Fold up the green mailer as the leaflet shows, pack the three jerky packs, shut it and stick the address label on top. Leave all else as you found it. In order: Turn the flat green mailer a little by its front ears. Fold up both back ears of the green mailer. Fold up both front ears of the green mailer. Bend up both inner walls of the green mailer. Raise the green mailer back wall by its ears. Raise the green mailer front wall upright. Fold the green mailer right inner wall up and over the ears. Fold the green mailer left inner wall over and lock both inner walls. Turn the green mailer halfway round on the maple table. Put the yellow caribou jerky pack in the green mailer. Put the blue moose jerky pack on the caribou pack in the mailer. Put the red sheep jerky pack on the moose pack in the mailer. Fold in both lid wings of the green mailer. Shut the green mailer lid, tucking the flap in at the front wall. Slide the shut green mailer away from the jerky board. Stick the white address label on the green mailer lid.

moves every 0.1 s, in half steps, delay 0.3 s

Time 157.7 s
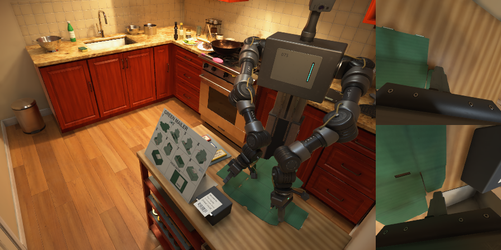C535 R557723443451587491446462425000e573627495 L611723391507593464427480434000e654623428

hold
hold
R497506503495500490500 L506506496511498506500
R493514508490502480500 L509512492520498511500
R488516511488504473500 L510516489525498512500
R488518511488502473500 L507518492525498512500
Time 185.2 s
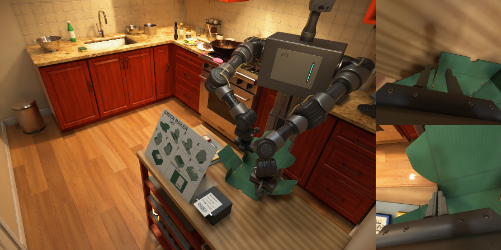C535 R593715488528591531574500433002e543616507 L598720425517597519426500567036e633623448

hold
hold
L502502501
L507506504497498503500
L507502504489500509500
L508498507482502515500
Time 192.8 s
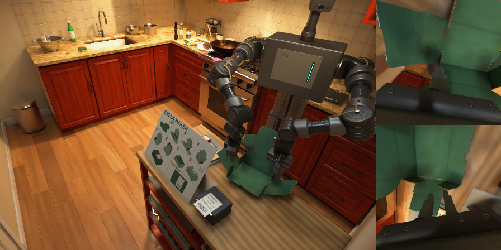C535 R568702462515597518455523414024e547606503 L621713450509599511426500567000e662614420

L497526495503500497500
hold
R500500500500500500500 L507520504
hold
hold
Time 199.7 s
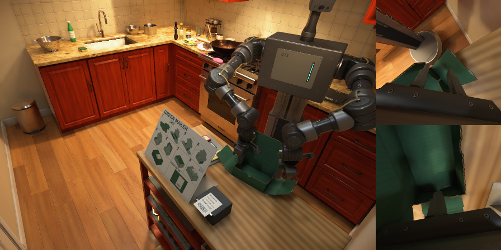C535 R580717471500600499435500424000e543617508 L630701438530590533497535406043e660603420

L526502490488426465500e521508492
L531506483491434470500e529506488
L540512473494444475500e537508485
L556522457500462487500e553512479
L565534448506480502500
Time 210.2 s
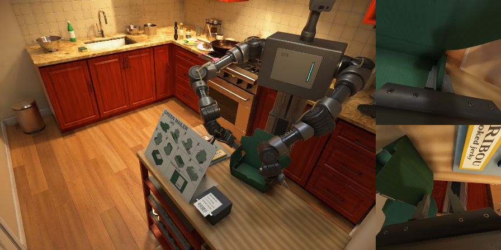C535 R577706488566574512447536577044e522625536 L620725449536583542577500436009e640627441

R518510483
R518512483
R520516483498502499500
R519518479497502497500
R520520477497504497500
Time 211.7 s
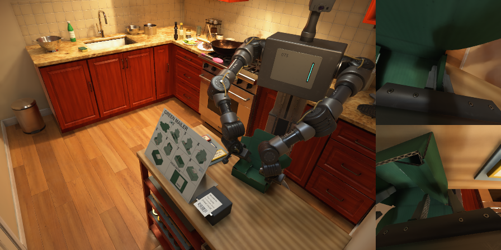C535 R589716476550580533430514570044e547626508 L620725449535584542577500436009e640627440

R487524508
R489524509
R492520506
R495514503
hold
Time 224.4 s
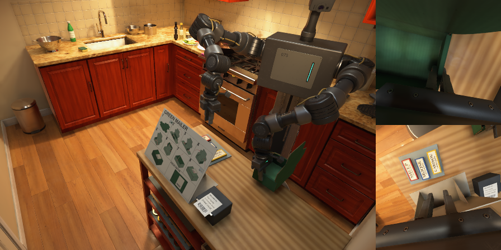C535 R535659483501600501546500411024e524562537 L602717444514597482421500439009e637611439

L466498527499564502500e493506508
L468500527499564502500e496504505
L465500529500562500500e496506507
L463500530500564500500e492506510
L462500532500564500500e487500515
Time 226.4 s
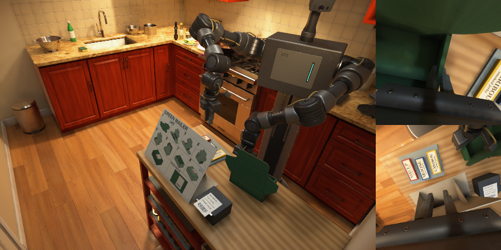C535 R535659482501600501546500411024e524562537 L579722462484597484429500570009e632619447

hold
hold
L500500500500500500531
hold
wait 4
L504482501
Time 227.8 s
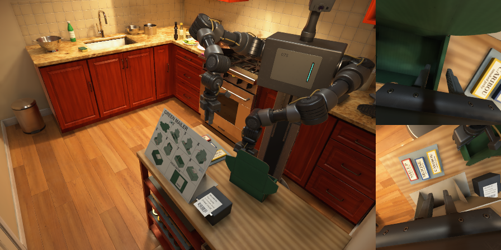C535 R535659482501600501546500411024e524562537 L579716463484597484429500570040e632616445

L583404466508500490500
L586410463510500489500e567420442
L579408456509500490500e572422448
L565410448507500492500e576426453
L549410434e574414465
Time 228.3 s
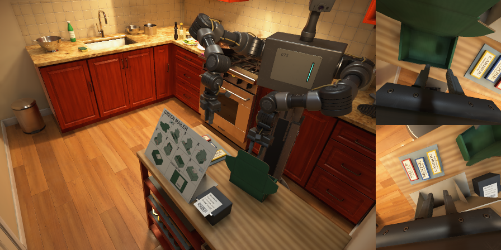C535 R535659482501600501546500411024e524562537 L594690458488599489429500571040e642598433

L534410421501502498500e573408477
L525408411497502501500e573418482
L520408408497502503500e575434484
L519410409497504503500e569444489
L520410408e564444496
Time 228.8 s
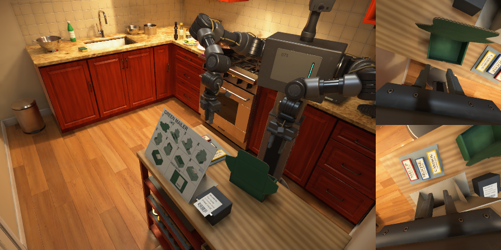C535 R535659483501600501546500411024e524562537 L609665440491599491430500571040e665572421

L520408408497502501500e557450500
L519408409497502503500e551452506
L517416417497502503500e541444516
L516432432497502503500e528450518
L510454455
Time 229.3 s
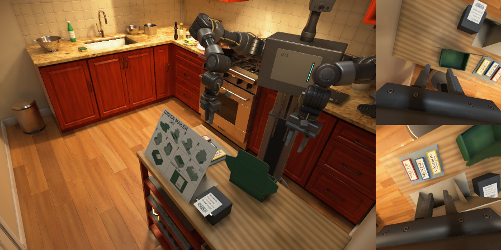C535 R535659482501600501546500411024e524562537 L613644418489599490431500573040e678561420

L505478478
L499496496498500499500
hold
hold
hold
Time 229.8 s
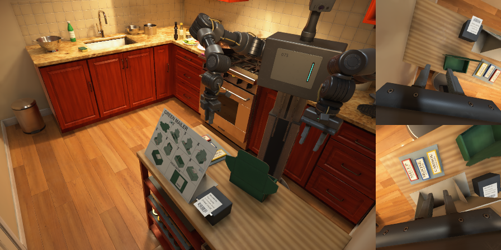C535 R535659483501600501546500411024e524562537 L616631406487598489432499574040e685551422

L502500501
hold
hold
hold
B496500501
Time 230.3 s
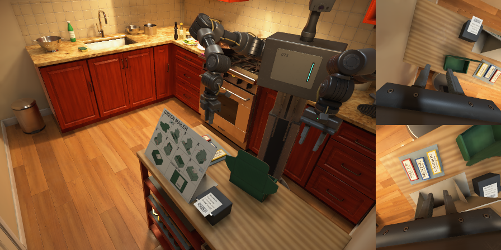C535 R535659482501600501546500411024e524562537 L616631406487598488432500574040e685551423

B484500506
L503496503 B468500512
B458499517
B458499517
R511492512 B467500513
B483500505
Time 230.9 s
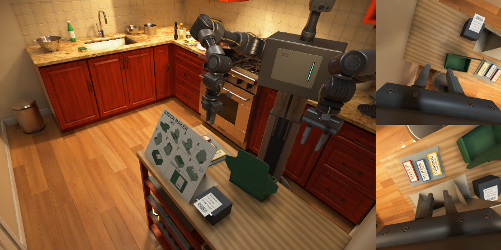C535 R540660485502600502548501412024e531562542 L622632410488599489431500572040e696551432

hold
hold
L488512486
hold
hold
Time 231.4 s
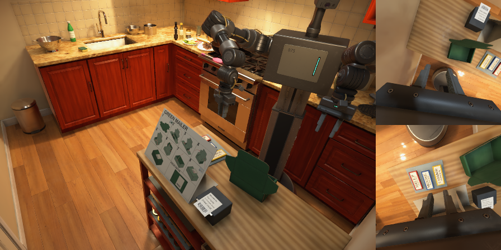C535 R551659493500600500551500414024e537562546 L636630421487598487429500570040e704551440

hold
hold
hold
hold
hold
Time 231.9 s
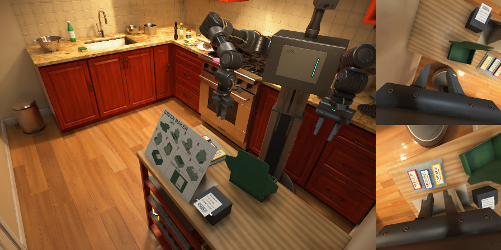C535 R551658493501600501551500414024e537562546 L636630421487598487429500570040e704551440

R503498503 L505498504
R506504506e500508500 L506504506e500508500
R503518503e500520500 L503518505e500520500
R498532499e500532500 L498532499e500532500
R495542496e500540500 L496542494e500540500
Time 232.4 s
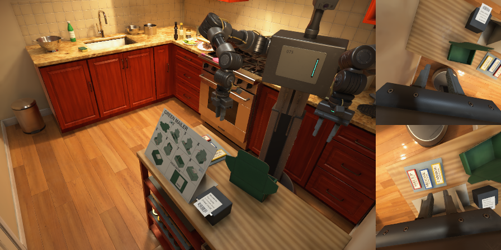C535 R550659492501600501551500414024e537563546 L635631420487598487429500570040e703552440

R499550497e498548499 L497550497e501546498
R502552501e499550497 L502554501e499550497
R501548503e499548497 L503548503e501548498
R501544503e500544500 L501544503e501544498
R500542500e500542500 L499540502e500542500
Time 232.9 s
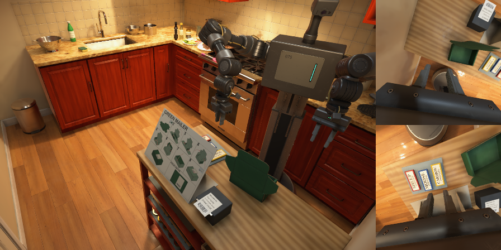C535 R550668492501600501551500414024e536571546 L635640420488598488429500570040e703560440

R501542498e500542500 L498542499e500542500
R500540500e500540500 L500540500e500540500
R500538500e500538500 L502538501e500538500
R500538500e500538500 L502536501e502538501
R500538500e500540500 L500536500e499538502
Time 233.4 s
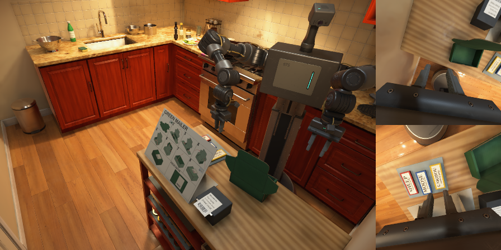C535 R550680492501600501551500414024e536583545 L635652420487598487429500570040e703571439

R500540500e500542500 L500542500e500542500
R500544500e500542500 L500544500e500544500
R500544500e500544500 L500544500e500544500
R500542500e500542500 L500542500e500542500
R500540500e499542502 L500540500e500542500
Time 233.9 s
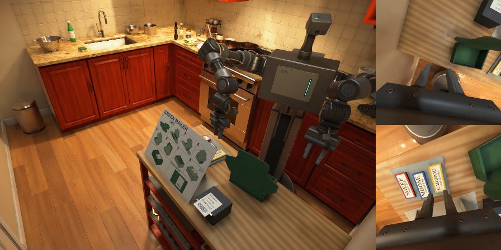C535 R550690492501600501551500414024e536593545 L635662420487598487429500570040e703582439

R501540503e499542502 L500540500e500542500
R502542501e500542500 L500542500e500542500
R500540500e500540500 L500540500e500540500
R500540500e500540500 L502540501e500540500
R500534500e501536503 L502534501e501536503
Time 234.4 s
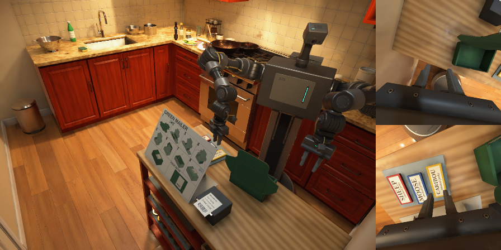C535 R550701492501600501551500414024e536604545 L635673420487598487429500570040e703593439

R500524500e503530503 L499524502e501530504
R500512500 L499512502
hold
hold
hold
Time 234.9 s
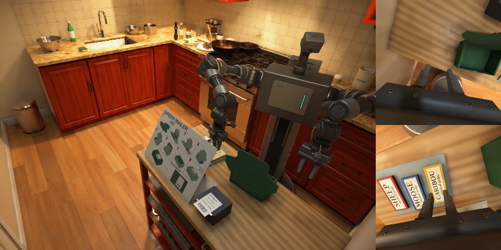C535 R550711492501600501551500414024e537614546 L635682420488598487429500570040e703602440

hold
R500500500500500500540
R499500502500500500540
R499500502500500500540
R500500500500500500533
hold
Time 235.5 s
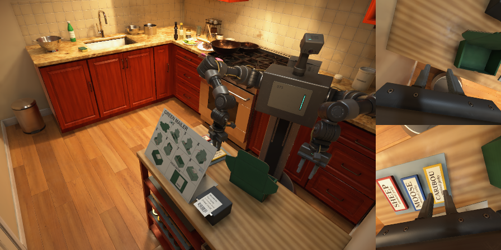C535 R550711492501600501551500414028e536614546 L635683420487598487429500570040e703603440

hold
hold
hold
hold
hold
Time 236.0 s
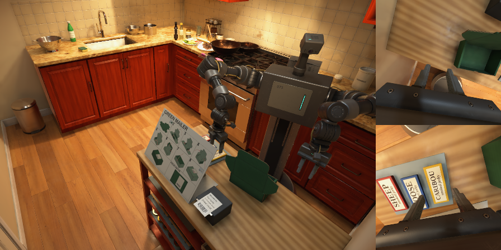C535 R550711492501600501551500414068e536614546 L635683420487598487429500570040e703603440

hold
hold
R501500503
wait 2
R502502501
R502514501
R503530503e490528497
R504546506499500502500e484546497
R504556506
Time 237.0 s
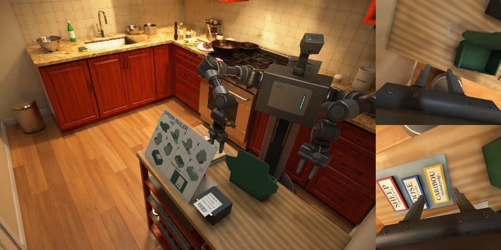C535 R551712492501600501551500414068e536615546 L635683420487598487429500570040e703603440

R505556504497498501500
R504548501
R502532501
R500516500
R500506500
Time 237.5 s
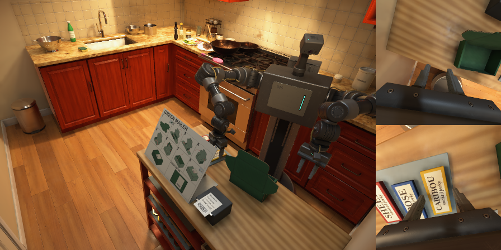C535 R552723493500600500551500414068e534624544 L635683420488598487429500570040e703603440

hold
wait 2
R500500500500500500493
hold
hold
R500500500500500500493
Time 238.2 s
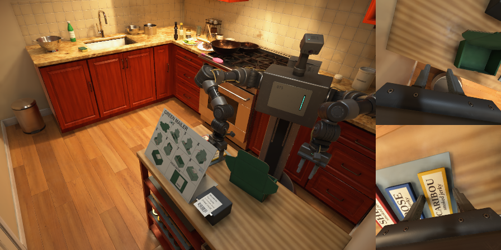C535 R552727493500600500552500414068e533627544 L635683420487598487429500570040e703603440

hold
R500500500500500500493
hold
R500500500500500500493
R502482501500500500504
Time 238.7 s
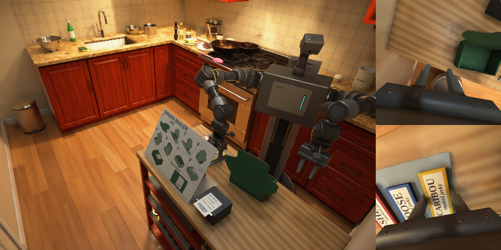C535 R552727493500600500552500414055e533627544 L635683420487598487429500570040e703603440

R502452501
R502420501500502500500
R503398497500504500500
R514408483502516501500e523442501
R533438464502534501500e534462473
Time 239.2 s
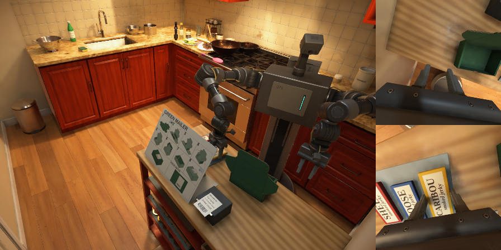C535 R552721493500600500551500414054e533624544 L635683420488598487429500570040e703603440

R549472447502552501500e540488450
R556492438500562500500e541506440
R559498435500564500500e546512435
R561500436498566499500
R561500436498566499500
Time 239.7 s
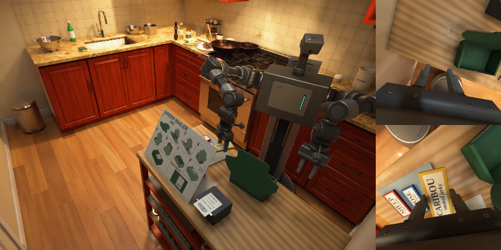C535 R559704485500600500525500403054e540614542 L635683420488598487429500570040e703603440

R562500434500566500500e564504439
R562500434500566500500e572500439
R562498432499566502500e573508444
R562504432498560499500e577512443
R563512428498550499500e589518441
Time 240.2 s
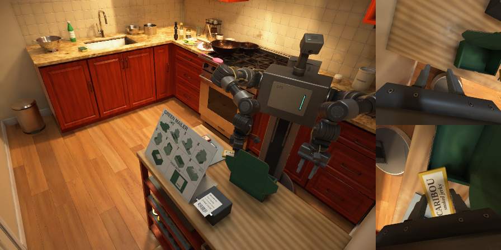C535 R575704468500600501467501406054e553617525 L635683420488598487429500570040e703603440

R559520429500534500500
R553524435
R536520453497504501500
R518510476
hold
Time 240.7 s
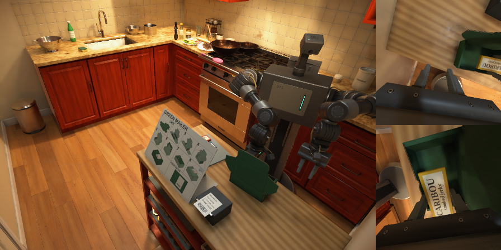C535 R590707450500600501430501428054e575621510 L635683420488598487429500570040e703603440

hold
hold
hold
R500518500
R498536499
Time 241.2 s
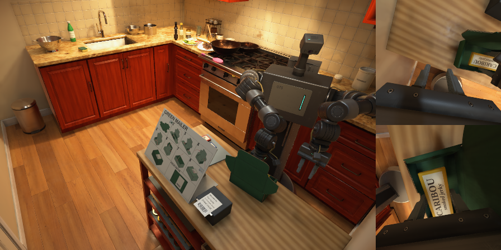C535 R594709446500600500430500429054e583625506 L635683420488598487429500570040e703603440

R497554501
R498562499
R500562500
R500556500
R500538500
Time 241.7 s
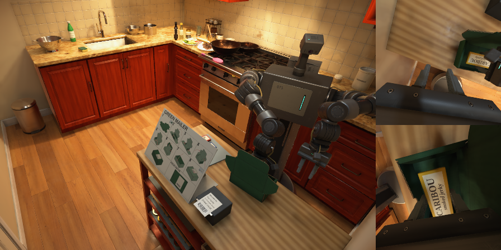C535 R594719446500600500430500429054e582632505 L635683420487598487429500570040e703603440

R500520500
R500506500
hold
hold
R500500500500500500514
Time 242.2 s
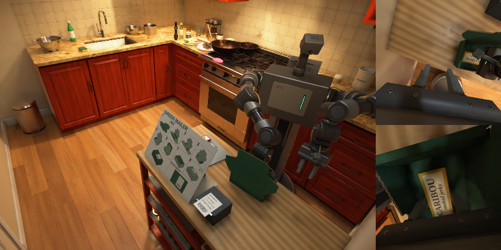C535 R594728445500600500430500429054e582638504 L635683420487598487429500570040e703603440

hold
hold
hold
R499494502
R501466503
R501432503
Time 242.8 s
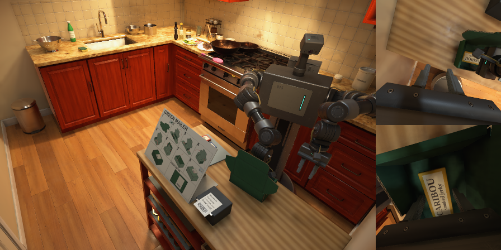C535 R594728445500600500430500429068e583638503 L635683420487598487429500570040e703603440

R500402506500498500500e499426515
R492390518500492500500
R467418544500474500500
R437454572503458499500
R415484592503446499500
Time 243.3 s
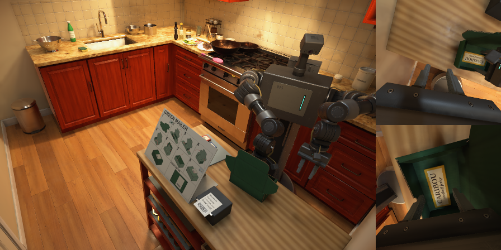C535 R594713446499600499431499428068e582629505 L635683420487598487429500570040e703603440

R406496600501440498500
R407500604500438500500e400466587
R410500603502438501500e414466590
R410498603502438501500e423472593
R407500604502436501500e426482598
